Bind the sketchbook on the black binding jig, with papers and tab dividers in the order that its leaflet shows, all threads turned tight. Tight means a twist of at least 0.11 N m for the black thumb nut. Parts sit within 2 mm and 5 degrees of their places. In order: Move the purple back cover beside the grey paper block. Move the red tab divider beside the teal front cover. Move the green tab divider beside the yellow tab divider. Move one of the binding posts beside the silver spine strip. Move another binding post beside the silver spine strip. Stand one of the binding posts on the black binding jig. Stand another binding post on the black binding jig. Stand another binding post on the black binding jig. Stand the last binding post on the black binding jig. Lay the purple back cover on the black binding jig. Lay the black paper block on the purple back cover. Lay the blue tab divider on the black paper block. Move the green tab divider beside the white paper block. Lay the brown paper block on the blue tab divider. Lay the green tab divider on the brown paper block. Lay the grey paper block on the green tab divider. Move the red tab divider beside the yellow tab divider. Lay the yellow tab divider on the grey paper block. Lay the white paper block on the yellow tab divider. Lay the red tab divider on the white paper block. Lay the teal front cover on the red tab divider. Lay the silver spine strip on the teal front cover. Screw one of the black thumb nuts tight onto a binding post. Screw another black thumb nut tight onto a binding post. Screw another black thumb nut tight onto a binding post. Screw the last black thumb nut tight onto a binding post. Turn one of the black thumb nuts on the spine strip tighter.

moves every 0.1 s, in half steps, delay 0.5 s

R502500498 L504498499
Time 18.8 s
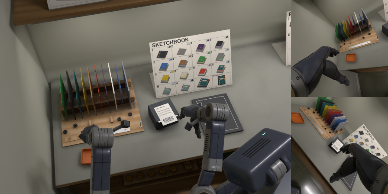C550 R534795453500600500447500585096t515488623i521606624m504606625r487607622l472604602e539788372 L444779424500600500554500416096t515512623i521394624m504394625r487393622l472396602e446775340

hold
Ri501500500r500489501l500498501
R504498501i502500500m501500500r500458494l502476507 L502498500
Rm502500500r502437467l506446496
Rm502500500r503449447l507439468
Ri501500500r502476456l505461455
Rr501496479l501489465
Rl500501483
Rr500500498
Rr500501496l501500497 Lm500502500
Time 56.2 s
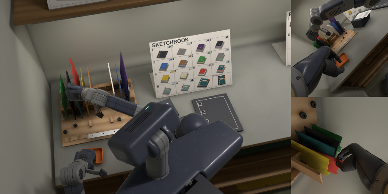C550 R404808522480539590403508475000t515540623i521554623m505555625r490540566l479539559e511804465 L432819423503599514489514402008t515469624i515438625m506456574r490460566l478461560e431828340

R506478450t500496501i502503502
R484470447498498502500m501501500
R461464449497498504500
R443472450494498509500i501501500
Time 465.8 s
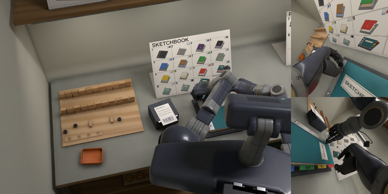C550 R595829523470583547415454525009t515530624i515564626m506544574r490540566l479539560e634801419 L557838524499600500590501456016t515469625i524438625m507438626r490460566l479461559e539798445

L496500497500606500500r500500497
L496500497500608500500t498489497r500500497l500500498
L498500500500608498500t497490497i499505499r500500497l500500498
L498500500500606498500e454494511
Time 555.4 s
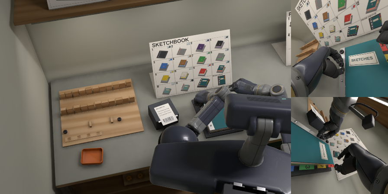C550 R595829523470583547415454525009t515530624i515564626m506544574r490540566l479539560e634801419 L560838511500600500558500418022t515472624i524435625m506435626r490460566l479461560e520809436

L500500498500550500500t500493497i499504498m500505498r500500497
L498500498500578500500t500493498l501500497
L498498498500596498500t500493499i499505499r500500497
L498498498500602498500t500492498m500504499r500500497l501499497
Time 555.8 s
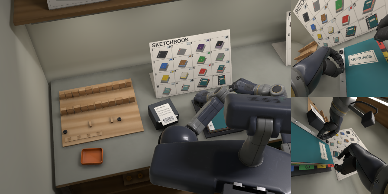C550 R595829523470583547415454525009t515530624i515564626m506544574r490540566l479539560e634801419 L559838511500600500550500413015t515469624i524438626m506438625r490460566l479461560e518811435

L498498498500604500500t500491498i499505499m500505499e453494501
L498500498500604500500t500490497i499506498m499506498r500500497l500500498
L498500498500604498500t500489497i499507498l500500498
L498498498500602498500r500499497l500500498
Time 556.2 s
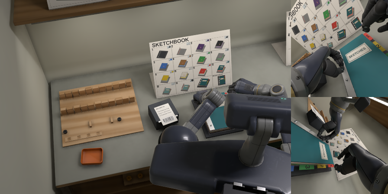C550 R595829523469583547415454525009t515530624i515564626m506544574r490540566l479539560e634801419 L559838511499600500506500400013t516468624i524439625m506440625r490460563l479461557e509814429

L498498498498602500500i499506498l500499498
L500498500498604500500r500499498
L500498500498604500500
L500498498498604500500t499490497r500499499l500499499
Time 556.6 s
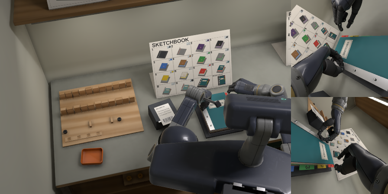C550 R595829523470583547415454525009t515530624i515564626m506544574r490540566l479539560e634801419 L559838511499600500433499425013t516467624i524439625m506440625r490460560l479460554e500811432

L500496498500580498500
L500496498500538498500
Lt499491497i499505498m501504498r499499499
Lt499493498i499504499m501503499
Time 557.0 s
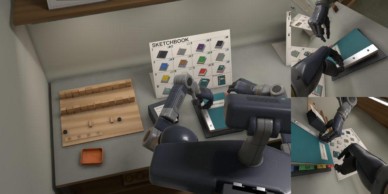C550 R595829523470583547415455525009t515530624i515564626m506544574r490540566l479539560e634801419 L559838511499600500400499494012t516467624i524439625m505440625r490459557l479459552e500798448

Lr499499499
Lt499493498
L501498496500498500500t499495499i500503499m500503499
L501498496500494500500t500498500i500501500m500501500
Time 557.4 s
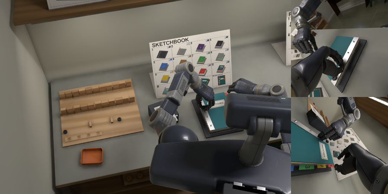C550 R595829523470583547415454525009t515530624i515564626m506544574r490540566l479539560e634801419 L559838511500600500408500539012t515467624i524439625m505440625r490458557l478459551e506790455

L501498496500484500500t500501500i500499500m500499500
L499498496500452500500t500502500i500497500m500498500
L499498496500422500500t500503500i500496500m500497500e458556443
L499498496500408500500i500497500
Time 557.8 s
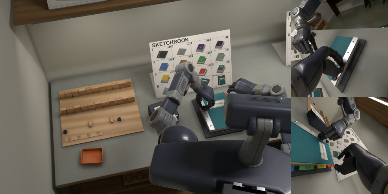C550 R595829523470583547415455525009t515530624i515564626m506544574r490540566l479539560e634801419 L559838511500600500408500539013t515467624i523439625m507439625r490457556l478459551e506790455

L501498496500404500500i500499500
L503498496500404500500
L503498496500406500500
L502498498500406500500
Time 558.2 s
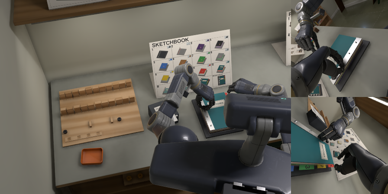C550 R595829523469583547415454525009t515530624i515564626m506544574r490540566l479539560e634801419 L559838511500600500401500514017t515469624i524437625m507437626r490457556l478459551e500798448

L502500498500404500500
L502500498500404502500m500499500r500501501l500501501
L503500496500406502500r500501502l500501504
L503500496500406502500r500502506l500501503
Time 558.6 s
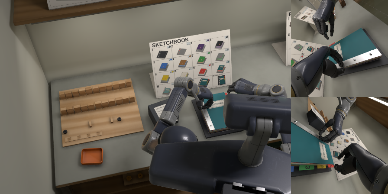C550 R595829523470583547415454525009t515530624i515564626m506544574r490540566l479539560e634801419 L559838511500600500417500445021t515471624i524435625m507436626r490457556l478459551e499809433

L500500498500404502500r500501504l501501506e545484535
L500500500500404502500t500501500l501501504
L500502498500410502500r501501503l501501504
L503502496500444502500
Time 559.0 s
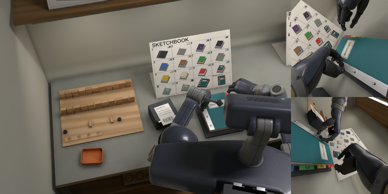C550 R595829523470583547415454525009t515530624i515564626m506544574r490540566l479539560e634801419 L559838511501600500474500403021t515471624i524435625m507435626r490458557l478459552e506814429

L503500496500480502500r500501503
L498498498
Lr500500502
Lr500499501
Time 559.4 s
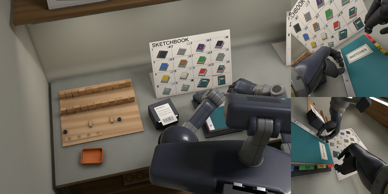C550 R595829523470583547415455525009t515530624i515564626m506544574r490540566l479539560e634801419 L559838511501600500544500410022t515472624i524435625m507435626r490459561l478461558e517810436

Lr500499501
L500500498500502500500t500495500i500505500m500506500
L500500498500506500500
L500498498500512500500t500495500i500505500
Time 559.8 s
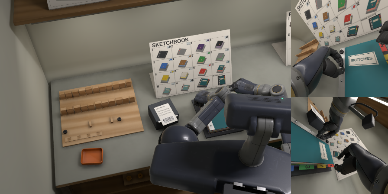C550 R595829523470583547415454525009t515530624i515564626m506544574r490540566l479539560e634801419 L560838511500600501558500419022t515472624i524435625m507435626r490461565l479461559e519809437

L501498496500516500500t500497499i500501499m500501499
L499500496500522500500t501492497i499503498m499503497r500500498l500500499
L498498498500530500500t501489496i499505498m499505497r500500497l501500497
L500498498500550500500
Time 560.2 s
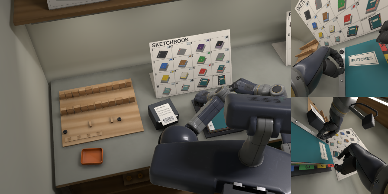C550 R595829523470583547415454525009t515530624i515564626m506544574r490540566l479539560e634801419 L560838511500600500557500418016t515469625i524438626m507438626r490460566l479461559e519809437

L498498498500578500500t500490497i499507498m500505498r500500497e454514472
L498498498500596500500t499494499i499505499m500503499r500500497l500500498
L498498498500602500500m500504499l500500498
L498498498500602498500t499492498i499506499r500500497l500500498
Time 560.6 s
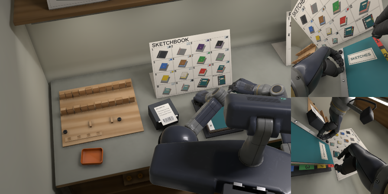C550 R595829523470583547415454525009t515530624i515564626m506544574r490540566l479539560e634801419 L560838511500600500542500409013t516467624i524438625m506439625r490460564l479461558e516811434

L498498498500602498500t500490497i499506498m500505498l500499498
L498498498500604500500r500499497l500499498e459466540
L498498500500604500500i499506498l500499498
L498498500498602498500l500499498
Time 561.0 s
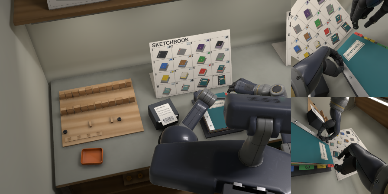C550 R595829523470583547415454525009t515530624i515564626m506544574r490540566l479539560e634801419 L559838511499600500476499403013t515467624i524438625m506439625r490460561l479461555e506813429

L500498498498602498500r499499499
L500498498500604500500
L500498498500604500500
L500498498498580500500i499507498r500499499l500499499
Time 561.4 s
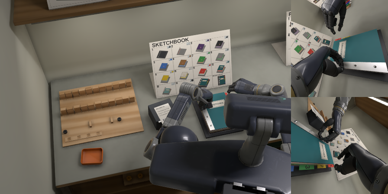C550 R595829523470583547415454525009t515530624i515564626m506544574r490540566l479539560e634801419 L559838511499600500415499448012t515467624i524439625m506440625r490459558l479460553e498807436

L501496496498538500500
L501496496500510500500
Lt499494498i499504499m501503499r500499499
hold
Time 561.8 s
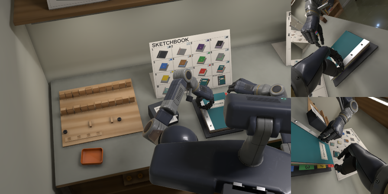C550 R595829523470583547415455525009t515530624i515564626m506544574r490540566l479539560e634801419 L559838511500600501403499523012t515467624i524439625m506440625r490459557l478459551e502793452

hold
Lm500503499
hold
L499496496
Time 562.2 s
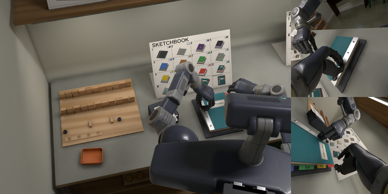C550 R595829523470583547415455525009t515530624i515564626m506544574r490540566l479539560e634801419 L559838511500600500408500539013t515467624i524439625m506440625r490458556l478458551e505789456

Lt500492497
hold
Lt500492498i499505498
Lt500494499i500504499
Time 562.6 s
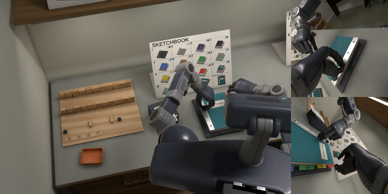C550 R595829523470583547415454525009t515530624i515564626m506544574r490540566l479539560e634801419 L559838511500600500408500539013t514468624i523439625m507439625r490457555l478458550e505789456

L501496496500494500500t500498500i500501500m500501500
L501496496500482500500t500501500i500499500m500499500
L498496498500452500500t500502500i500497500m500498500
L499496496500422500500t500503500i500496500m500497500
L499496496502408500500i500497500e464560434
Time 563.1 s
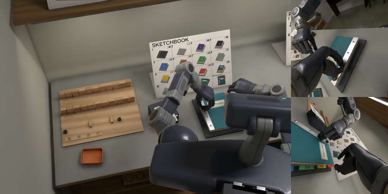C550 R595829523470583547415454525009t515530624i515564626m506544574r490540566l479539560e634801419 L559838511500600500408500539013t514468624i523439625m507439625r490457555l478458550e505789455

L501498496502406500500t500500499
L503498496500406500500
L503500496500404500500t500499500
L503500496500404498500
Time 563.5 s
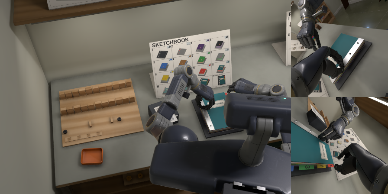C550 R595829523470583547415454525009t515530624i515564626m506544574r490540566l479539560e634801419 L559838511500600500400500505018t514470624i524436625m507437626r490457555l478458550e500797448

L503498496500404500500t500501500m500499499r500501502l500501501
L503498496500406500500l500501502
L502500498500406500500t501501500r500501504l501501503
L502502498500404502500r500501504e543496523
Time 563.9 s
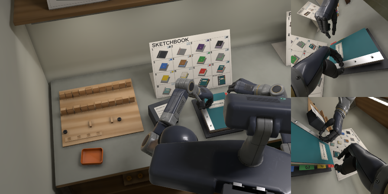C550 R595829523470583547415454525009t515530624i515564626m506544574r490540566l479539560e634801419 L559838511499600500422499438020t514470623i524435625m507435626r490457555l478458550e498808434

L502500498500404502500t501501501l501502505
L502500498500404502500r500502504
L502502498498410502500l500500503
L500502498498444502500r500501503l500500503
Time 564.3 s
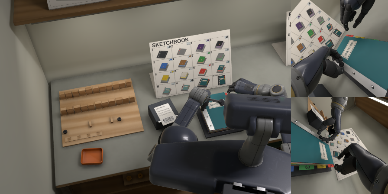C550 R595829523470583547415454525009t515530624i515564626m506544574r490540566l479539560e634801419 L559837510501600500482500402021t514471624i524435625m507435625r490458558l478459552e506813429

Lr500500502l500500502
L499498496500498502500
Lr500499501l500500501
Lt500495500i500504500m500504500r500499501
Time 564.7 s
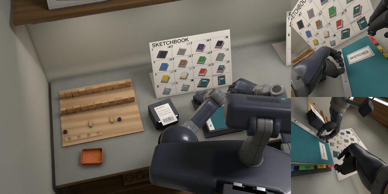C550 R595829523470583547415455525009t515530624i515564626m506544574r490540566l479539560e634801419 L560838511501600500551500414022t515472624i524435625m507434625r490460563l479461557e517810436

L500500498500504500500i500505500
L500500498500508500500t500495500i500505500m500505500r500500501
L500500498500512500500t500498499i500501499m500500499
L498500498500518500500t501494498i499502499m499501499r500500499l501500499
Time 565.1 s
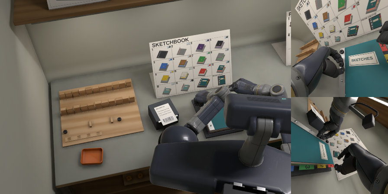C550 R595829523470583547415454525009t515530624i515564626m506544574r490540566l479539560e634801419 L560838510500600500558500418022t515472625i524435625m507434625r490460565l478461559e519809437

L498500498500526500500t501490496i499504498m499503498r500500497l501500497
L498498498500538500500e472506487
L498498498500564500500t500491497i499506498m500504498r500500497
L498498498500588500500m500504499r500500497l501500498
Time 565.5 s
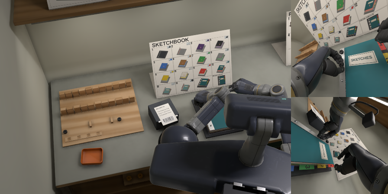C550 R595829523470583547415454525009t515530624i515564626m506544574r490540566l479539560e634801419 L560838511500600500553500415015t515468625i524438626m507438625r490460566l478461560e518809437

L498498498500600500500t499494499i499505499m500502500l501500498
L498498498500604500500t499493499m500503500r500500497l500500498e451498490
L498498498500604498500t499491498i499506499m500503499r500500497l500500498
L498500500500602498500t500490497i499507498m500504498l500500498
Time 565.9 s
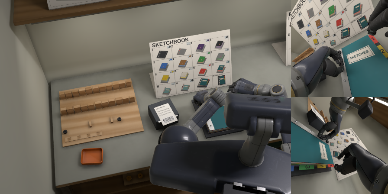C550 R595829523469583547415454525009t515530624i515564626m506544574r490540566l479539560e634801419 L560838511500600500523500403013t516466623i524438625m506439624r490460563l479461557e511812433

L500500500500602498500r500499498l500499498
L498498498498604500500t500488497i499508498m500505499l500499498
L498498498498604500500t500488496r499499498
L500498500498604500500r499499499l500499499
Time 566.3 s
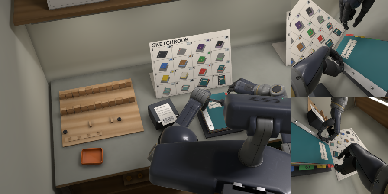C550 R595829523470583547415454525009t515530624i515564626m506544574r490540566l479539560e634801419 L559838510499600500449500414013t515466624i523438625m506439625r491460560l479461554e501812430

L500498498498602500500
L500498498500596498500
L502498498500560498500m500505498r500498499l500499499
hold
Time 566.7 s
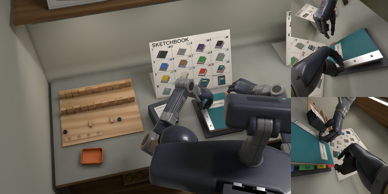C550 R595829523470583547415455525009t515530624i515564626m506544574r490540566l479539560e634801419 L559838511499600500403499475012t515466624i523438626m506439625r490459557l479460552e497802442

Lt499490497i499506498m500504498
L499498496500500500500t499492498i500505498m500503499
hold
hold
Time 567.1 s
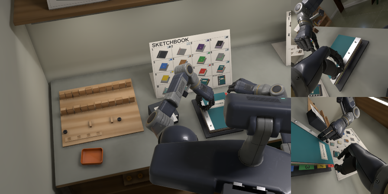C550 R595829523470583547415455525009t515530624i515564626m506544574r490540566l479539560e634801419 L559838511500600500407500538012t515466624i523439626m506439625r490458557l478459551e504789455

L501498496500494500500t500494498i499503499m500502499
L501498496500484500500t500498500i499501500m500501500
L499498496502452500500t500501500i500499500m500499500
L499496496502422502500t500502500i500497500m500498500e456554444
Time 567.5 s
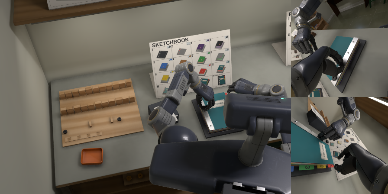C550 R595829523470583547415455525009t515530624i515564626m506544574r490540566l479539560e634801419 L559838511500600500408500539013t514467624i524439625m506439625r490457556l478458551e505789456

L499496496500408500500t500503500i500496500m500496500
L500498498500404500500
L502500498500404500500
L503498496500406500500t501501500r500500501l500500501
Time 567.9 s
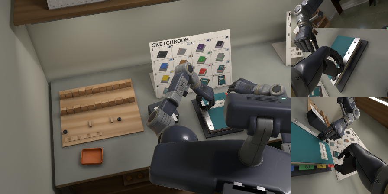C550 R595829523470583547415454525009t515530624i515564626m506544574r490540566l479539560e634801419 L559838511500600500402500522015t514468625i524439625m506438625r490457556l478458551e501793452

L503498496500406500500t501501500r500503503l500502504
L503500496500404500500r500502506l500501503
L503500496500404500500r500500505l500501504
L502500498500404502500r500500503e538506504
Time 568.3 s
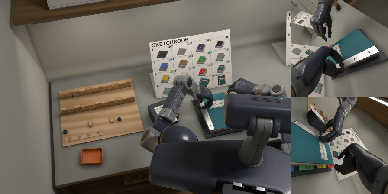C550 R595829523470583547415455525009t515530624i515564626m506544574r490540566l479539560e634801419 L559838511499600500412499453021t514471625i524435625m506435625r490457556l478458551e496806437

L502500498500404502500r500500502l501502504
L502500498500404502500r500500502
L500502498500404502500r500500502l501501503
L500502498500412502500r500500502
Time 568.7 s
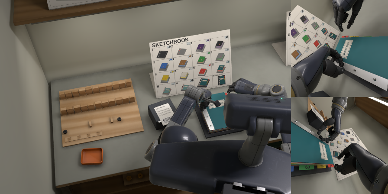C550 R595829523470583547415454525009t515530624i515564626m506544574r490540566l479539560e634801419 L559838510501600500465500406022t515471625i524435625m506435625r490459561l478459554e502813429

L502500498500446502500
L500498498500480502500r500501501l500500501
Lr500501501
hold
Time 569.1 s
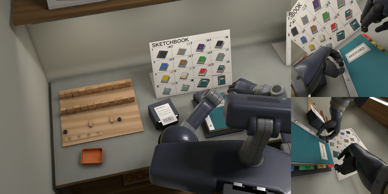C550 R595829523470583547415455525009t515530624i515564626m506544574r490540566l479539560e634801419 L559838511501600500536500407022t515471625i524435625m506435625r490459564l479461558e513811434

hold
hold
L500500498
hold
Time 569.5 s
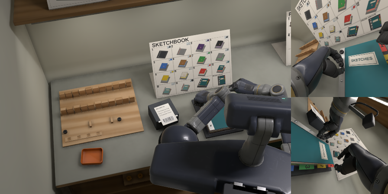C550 R595829523470583547415454525009t515530624i515564626m506544574r490540566l479539560e634801419 L560838511500600501558500419022t515471625i524435625m506435625r490460565l479461560e518809438

L500500498
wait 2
L498498498500504500500t500495500i500504500m501504500
L498498498500508500500i500505500m501505500
L498500498500512500500t500495500i500505500m500505500
L500500498500518500500t501496499i500502499m500502499e484502499
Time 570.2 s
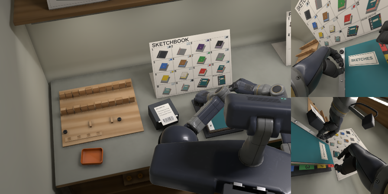C550 R595829523470583547415454525009t515530624i515564626m506544574r490540566l479539560e634801419 L560838511500600500558500418022t515471625i524435625m506435625r490460566l478461560e518808438

L500500498500526500500t501491497i499503498m500503498r500500498l501499498
L498500498500538500500t501487495i499505498m500504497r500500497
L498500498500564500500l501500497
L498498498500590500500i499506498m499505498r500500497l500500497
L498498498500600500500t500489497r500500497
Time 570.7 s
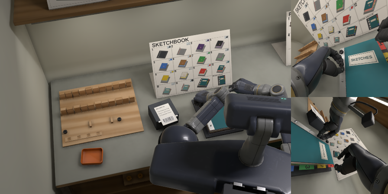C550 R595829523470583547415454525009t515530624i515564626m506544574r490540566l479539560e634801419 L560838511500600500552500414015t515468625i524438626m506439626r490460566l478461560e516809437

L498498498500602500500i499507498r500500497l500500498e449496490
L498498498500602500500r500500497l501499498
L498498500500604498500
L500498500500604498500r500499497l500499498
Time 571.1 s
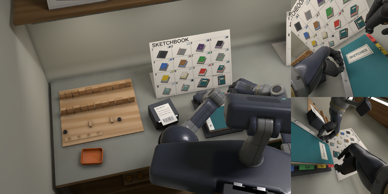C550 R595829523469583547415454525009t515530624i515564626m506544574r490540566l479539560e634801419 L560838511500600500514500401013t516466624i524438625m506439624r490460563l479461557e508812431

L500498498500602500500
L498498498500602500500
L500498498498604498500t499489497r499499499l500499498
L500498498498604500500
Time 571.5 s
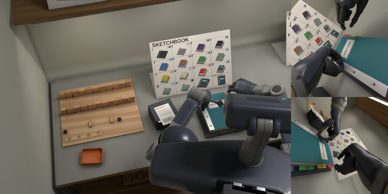C550 R595829523470583547415454525009t515530624i515564626m506544574r490540566l479539560e634801419 L559838511499600500441499419012t516466624i524438625m506439624r490460559l479460554e498810432

L500498498500596500500t496490497m501503499r500499499
L501496496500560498500
L499496494500522500500t500489496i499510497m500502499r500498499
L497498491500506502500
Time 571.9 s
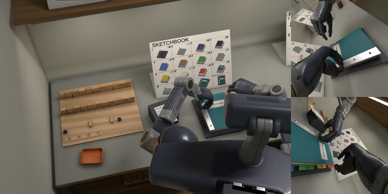C550 R595829523470583547415455525009t515530624i515564626m506544574r490540566l479539560e634801419 L559838511499600500401499484012t517466624i524438625m505440624r490459557l479459552e497798446

hold
hold
L501498496500500500500
hold
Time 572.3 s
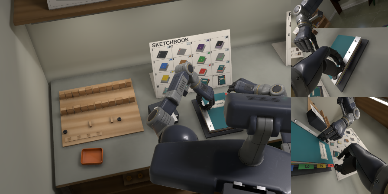C550 R595829523470583547415454525009t515530624i515564626m506544574r490540566l479539560e634801419 L560838512501600500407501538012t514465624i523434626m506443623r490458556l478458551e504789456

hold
hold
hold
L501498496500500500500
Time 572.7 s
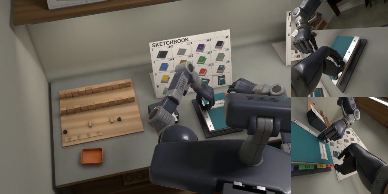C550 R595829523470583547415455525009t515530624i515564626m506544574r490540566l479539560e634801419 L560838512501600501408501539011t514465624i523434626m506443623r490457556l478458551e504788456

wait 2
L501498496
hold
L499498496500498502500t501494498i500504499
L497498493500492502500t500499500i500501500
